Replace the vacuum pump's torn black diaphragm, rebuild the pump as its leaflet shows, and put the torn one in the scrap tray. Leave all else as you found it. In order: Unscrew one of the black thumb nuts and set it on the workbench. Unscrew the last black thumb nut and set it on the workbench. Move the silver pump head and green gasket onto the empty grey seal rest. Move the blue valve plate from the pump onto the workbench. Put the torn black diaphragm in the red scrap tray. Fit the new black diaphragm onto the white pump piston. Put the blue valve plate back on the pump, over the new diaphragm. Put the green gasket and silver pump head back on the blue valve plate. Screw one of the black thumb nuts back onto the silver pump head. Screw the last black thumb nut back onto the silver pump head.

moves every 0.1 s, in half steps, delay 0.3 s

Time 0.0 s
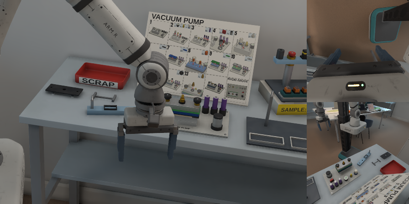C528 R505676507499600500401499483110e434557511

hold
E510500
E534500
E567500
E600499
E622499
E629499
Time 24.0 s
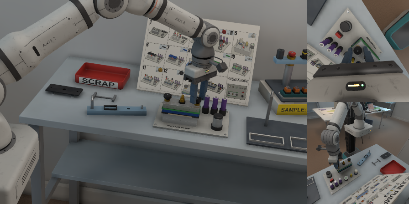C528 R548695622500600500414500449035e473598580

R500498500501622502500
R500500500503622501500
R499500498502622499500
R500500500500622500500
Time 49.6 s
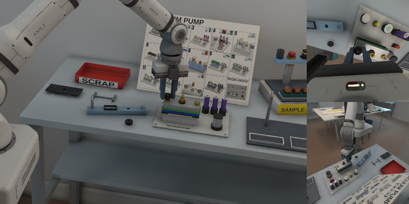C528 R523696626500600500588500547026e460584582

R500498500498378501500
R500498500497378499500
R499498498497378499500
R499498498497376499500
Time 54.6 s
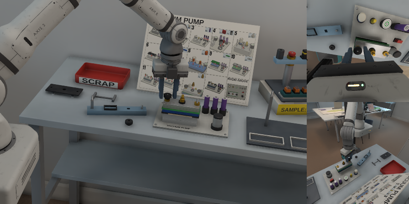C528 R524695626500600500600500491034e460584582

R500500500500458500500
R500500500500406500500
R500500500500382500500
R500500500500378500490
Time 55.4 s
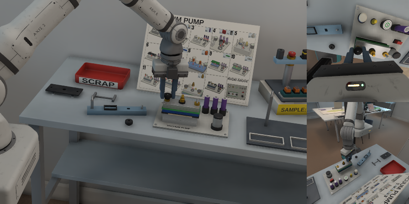C528 R523695626500600500593500536026e460584581

R500498500499376498500
R500498500499378498500
R500498500497378499500
R500498500497378499500
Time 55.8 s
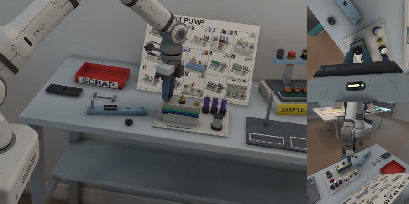C528 R523695626500600500530500595026e460584581

R500498500497378499500
R499498498497378499500
R499498498497378499500
R499498498497378499500
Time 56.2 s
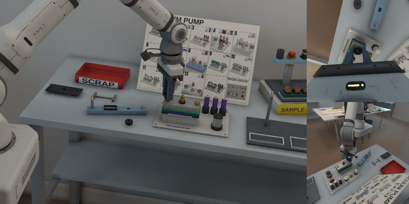C528 R523695626500600500445500584026e460584581

R499498498497378497500
R499498498498378496500
R500498500499376498500
R500498500499376498500
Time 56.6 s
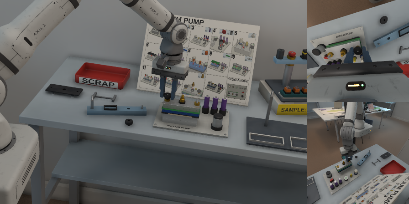C528 R523695626499600500401499511026e460584581

R500498500499378498500
R500498500499378498500
R500498500499378498500
R500498500499386498500
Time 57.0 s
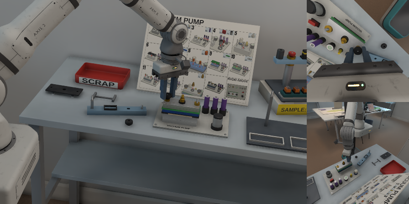C528 R523695626499600500429499429026e460584582

R500498500499428498500
R500498500499472498500
hold
hold
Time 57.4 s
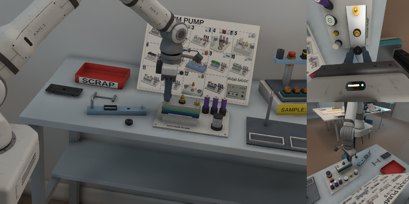C528 R523695626500600500504500400026e460584582

R500498500500502500514
R500498500500512500509
R499500498500552500500
R499500498500596500500
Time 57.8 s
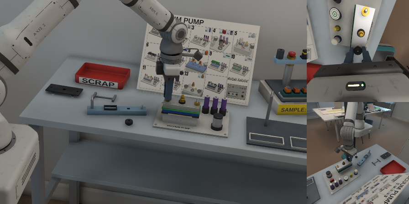C528 R523695626500600500509500400026e460584582

R500500500502618499500
R500500500502622499500
R500500500500622500500
R500500500500622500500
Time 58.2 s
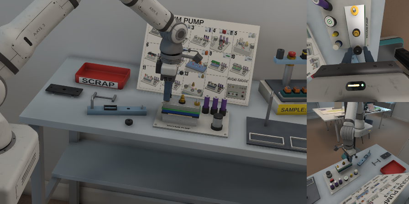C528 R523695626500600500463500407035e460583581

R500500500501622502500
R499498498503622501500
R502498499502622499500
R500500500500622500500
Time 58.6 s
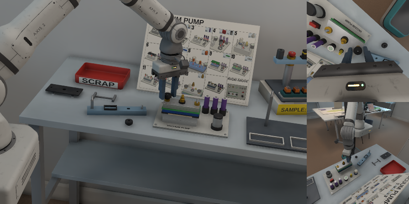C528 R523695626500600500405500470035e460584582

R500500500501622502500
R500500500503622501500
R500500500502622499500
R498500501500622500500
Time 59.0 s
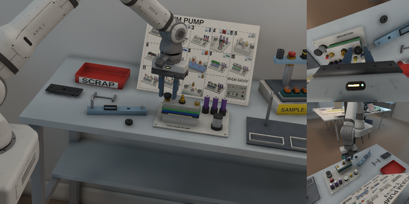C528 R523695626500600500416500555035e460584582

R500500500501622502500
R500500500503622501500
R499500498502622499500
R500498500500622500500
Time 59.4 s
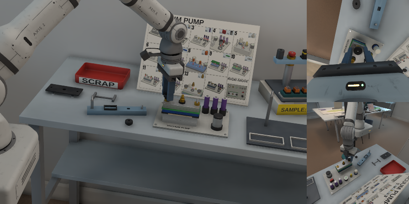C528 R523695626500600500490500599035e460584582

R500498500501622502500
R500500500503622501500
R500500500502622499500
R500500500500622500500
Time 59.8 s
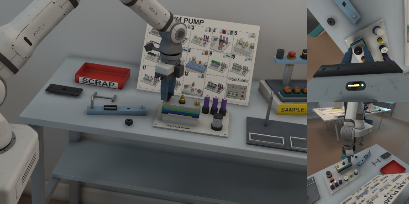C528 R523695626500600500571500571035e460584582

R500500500500618500500
R500500500502608499484
R500498500502570499500
R500498500500522500500
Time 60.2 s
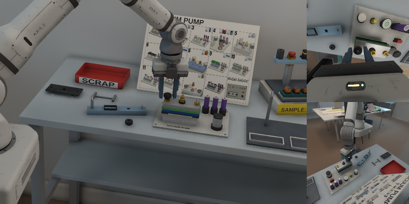C528 R523695626500600500600500490035e460584582

R500500500498458501500
R500500500500406500500
R500500500500382500500
R500500500499378498500
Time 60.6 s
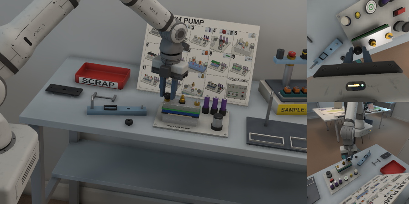C528 R523695626500600500589500455025e460584582

R500500500497378499490
R500500500497378499500
R500500500497376499500
R500500500500376500500
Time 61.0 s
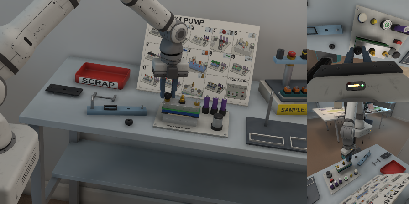C528 R523695626500600500593500536025e460584581

R500500500500378500500
R500500500498378501500
R499500498497378499500
R499500498499378498500
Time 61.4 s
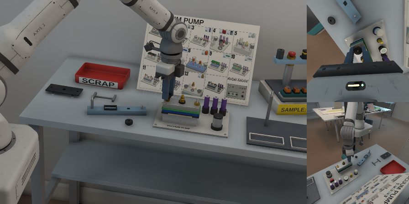C528 R524695626500600500530500595025e460583581

R499500498497378499500
R499500498497378499500
R499500498497378499500
R499500498497378499500
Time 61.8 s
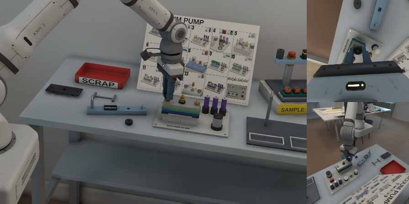C528 R523695626500600501445500584025e460583581

R499500498497378499500
R499500498497378499500
R499500498497376499500
R500500500497376499500
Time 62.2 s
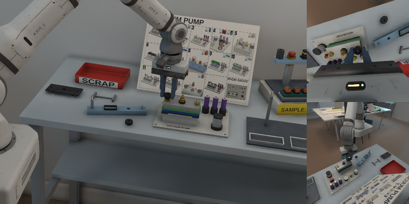C528 R523695626500600501401500511025e460583581

R500500500497378499500
R500500500499378498500
R500500500499378498500
R500500500499386498500
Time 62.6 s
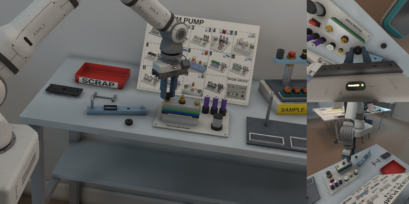C528 R523695626499600500429499429025e460584582

R500500500500426500500
hold
hold
R500500500500500500500
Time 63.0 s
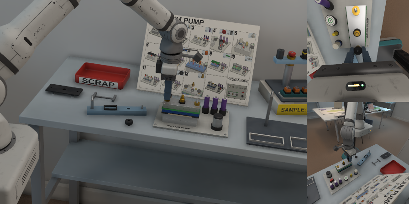C528 R523695626500600500504500400024e460584582

R500500500500500500515
R500500500500502500511
R500500500500512500500
R500498500500552500500
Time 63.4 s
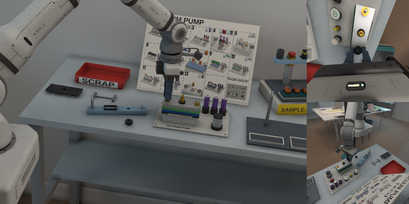C528 R523695626500600500509500400026e460584582

R499498498502596499500
R500500500502618499500
R500500500500622500500
R500500500501622502500
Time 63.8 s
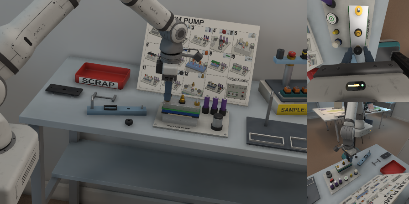C528 R523695626500600500473500404035e460583581

R500500500503622501500
R499500498502622499500
R500500500500622500500
R500500500501622502500
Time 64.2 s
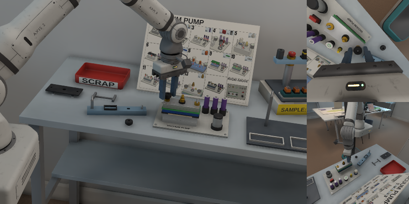C528 R523695626500600500409500460035e460583581

R500500500501622502500
R500500500500622500500
R500500500502622499500
R500500500502622499500
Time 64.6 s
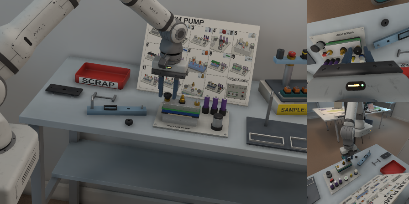C528 R523695626500600500411500545035e460584581

R499498498503622501500
R500500500501622502500
R500500500500622500500
R500500500500622500500
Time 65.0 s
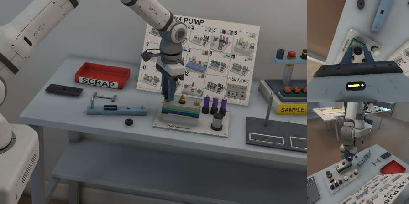C528 R523695626500600500479500598035e460583581

R500500500502622499500
R502500499502622499500
R500500500503622501500
R500500500503622501500
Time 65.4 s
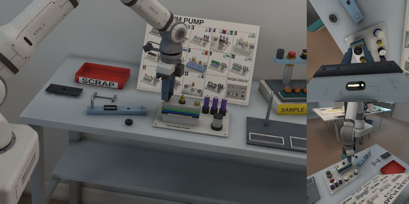C528 R523695626500600500562500578035e460584582

R500500500500622500500
R500500500500618500500
R498500501502608499484
R499500498502570499500
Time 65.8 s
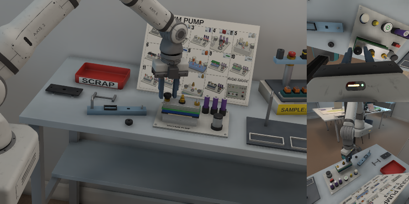C528 R524695626500600500600500501035e460584582

R500498500500522500500
R500498500500458500500
R500500500498406501500
R500500500498382501500
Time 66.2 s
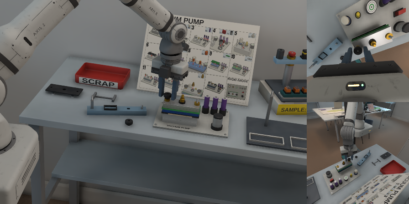C528 R523695626500600500588500452035e460583581

R500500500500378500500
R500500500500378500500
R500500500497378499500
R500500500497378499490
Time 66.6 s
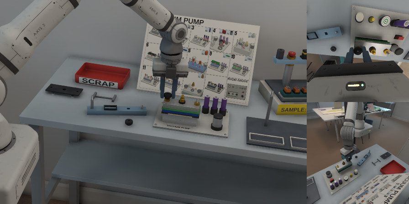C528 R523695626500600500597500526026e460584581

R500500500500378500500
R500500500500378500500
R500500500497378499500
R499500498497378499500
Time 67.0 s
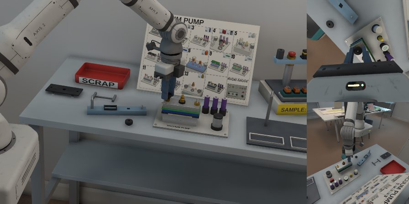C528 R523695626500600500541500591026e460584581

R499500498497376499500
R499500498497376499500
R499500498497378499500
R499500498497378499500
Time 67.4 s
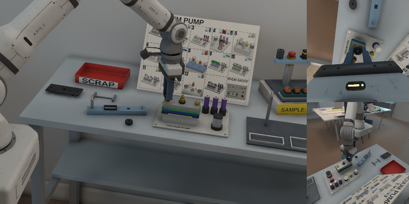C528 R523695626500600501455499589026e460583581

R499500498497378497500
R499500498497378497500
R499498498498378496500
R499498498499378498500
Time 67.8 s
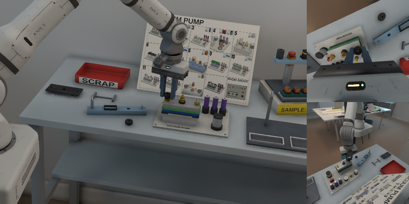C528 R523695626499600501402499522026e460584581

R499498498499378498500
R499498498499376498500
R500498500499376498500
R500496500497378499500
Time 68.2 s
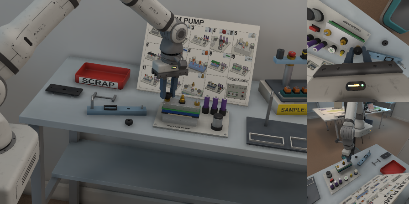C528 R523695626499600500421500438026e460584581

R500494500499386498500
R500494500500428500500
R502496499500472500500
hold
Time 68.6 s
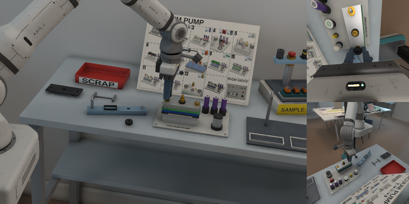C528 R523694626500600500497500400026e460583581

R500500500
hold
hold
R500482500
R495466498
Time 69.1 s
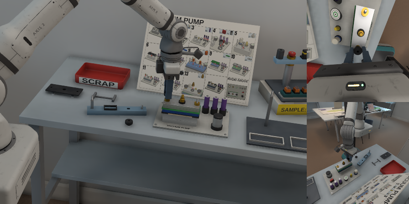C528 R523694626500600500509500400026e460583581

R470462495500504500500
R440472490500510500500
R415484488500514500500
R401494485501516502500
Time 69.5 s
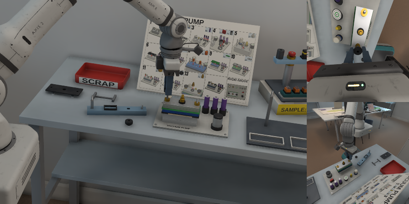C528 R521689626500600500508500400026e457579580

R396500485501516502500
R394500484500516500500
R394502484498516501500
R396508485499516503500
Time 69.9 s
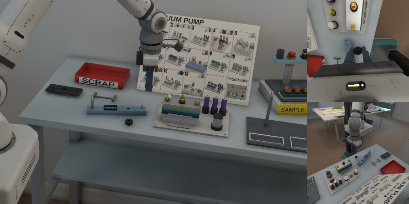C528 R502687623500600500497500400026e445569576

R412530487501514502500
R431556490501510502500
R461580495
R487592499
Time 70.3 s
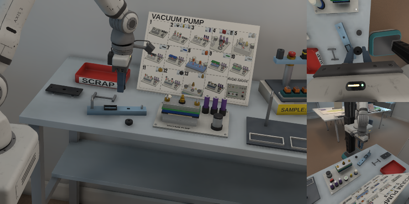C528 R481689620501600500486500401026e434563574

R498588501
R500574500
R500556500
R502542499
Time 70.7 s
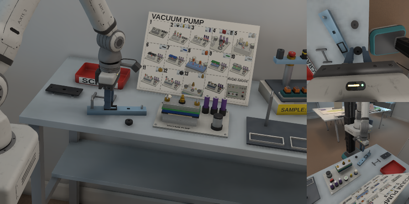C528 R475707619499600500484499401026e440570582

R502528499
R500518500
hold
R500504500
